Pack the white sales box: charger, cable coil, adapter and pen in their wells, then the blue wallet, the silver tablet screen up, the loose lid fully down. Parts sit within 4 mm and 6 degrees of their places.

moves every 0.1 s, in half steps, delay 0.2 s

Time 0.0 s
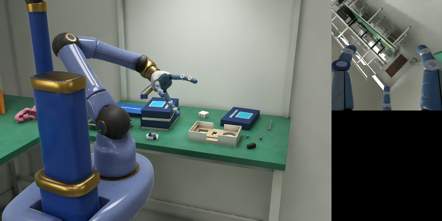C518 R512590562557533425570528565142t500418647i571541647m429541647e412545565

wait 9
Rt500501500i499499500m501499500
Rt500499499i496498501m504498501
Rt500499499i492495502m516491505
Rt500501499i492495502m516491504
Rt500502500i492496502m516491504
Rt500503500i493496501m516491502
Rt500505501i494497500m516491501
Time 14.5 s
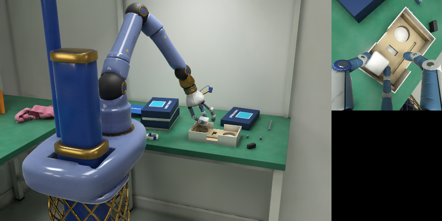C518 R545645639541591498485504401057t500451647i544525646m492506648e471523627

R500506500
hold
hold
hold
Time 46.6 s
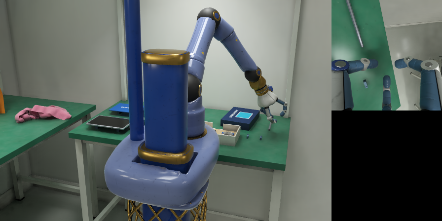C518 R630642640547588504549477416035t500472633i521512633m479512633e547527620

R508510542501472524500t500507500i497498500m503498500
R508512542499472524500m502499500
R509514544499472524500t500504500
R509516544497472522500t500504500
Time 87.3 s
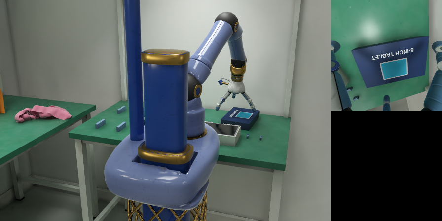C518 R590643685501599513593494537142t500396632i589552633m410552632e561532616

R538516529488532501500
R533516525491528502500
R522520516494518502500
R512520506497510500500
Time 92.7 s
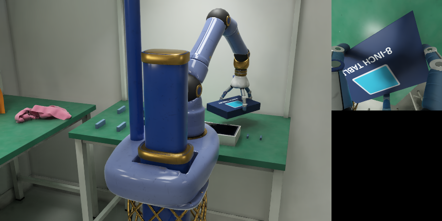C518 R591635673500600499590500457142t500408640i574541643m420545640e553528618

R471500444497536500500t498513505
R470500445498536501500t498512505
R467502445497534502500t498512505
R467504445497534502500t498512506
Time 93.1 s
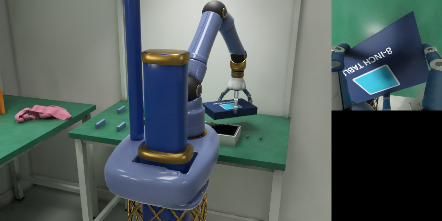C518 R584635661499600499574500433142t500409640i575541643m420546639e548521612

R467506445497536502500t498512506i499500501
R467506445497536502500t498512505
R466508443498534501500t498512505
R466508443498534501500t498512505m511486507
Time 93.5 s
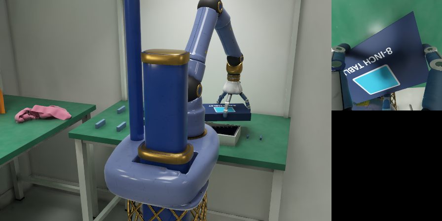C518 R577636648497600498553500415142t500409641i575541643m420546639e543515606

R462510446497534502500t498512505
R465510449498532504500t498512505
R470510455500528503500t498512504
R481516472498518501500t498512504
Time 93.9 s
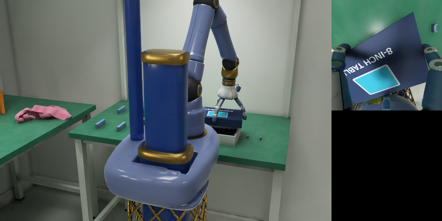C518 R569638636496600499529500404142t500409641i575542643m419546639e538511601

R491520489498508501500t498511504
R498516497t498511505m512485507
R499506498500500500500t498511505i499500500
Rt498511505
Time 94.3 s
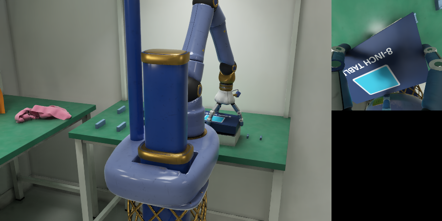C518 R565642631495600499517500401142t500410641i575542643m419546639e537510600

Rt498511505
Rt498511504
Rt498511504
Rt498511504
Rt498511504m513485507
Rt498511504
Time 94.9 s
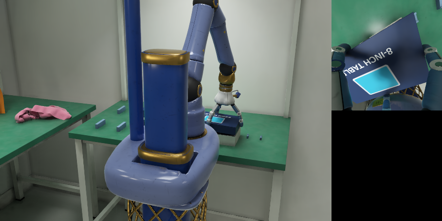C518 R565642631495600499517500401142t500409640i574542643m420546639e538510600

Rt498511504
R502500499t498511505
R504506499503498498500t498511505
R506510498508498497500t498511505
R505510496506498498500t498511505
R503508500t498511505
R500508503502500499500t498511505
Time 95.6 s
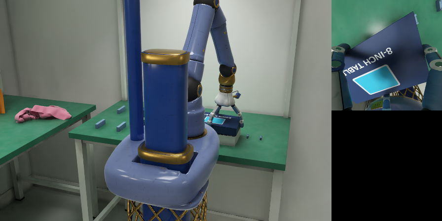C518 R566644631496600501518502402142t500409640i574542643m420546639e539511600

R498504504t498512505
R497502505t498512505
R498502507t498511504
R498504507494500499500t498511504
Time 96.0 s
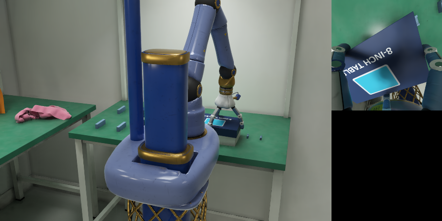C518 R566645631497600503519503402142t500409641i574542643m420546639e540511601

R498506504492500499500t498511504
R501512502493500498500t498511504
R502514499t498511504
R502518499t498511505
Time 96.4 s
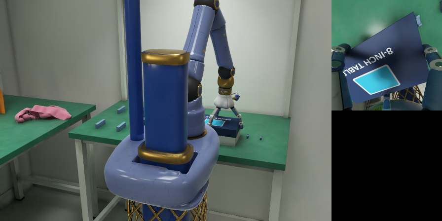C518 R565647632498600499519500402142t500410641i575542643m420546639e539513604

R502522499t498511505
R500524500t498511505
R500522500t498511505
R500512500t498511505
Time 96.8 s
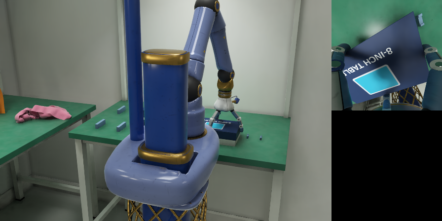C518 R566651632498600498518498402142t500409640i574542643m420546639e540515608

Rt498511505
Rt498511504
Rt498511504
Rt498511504
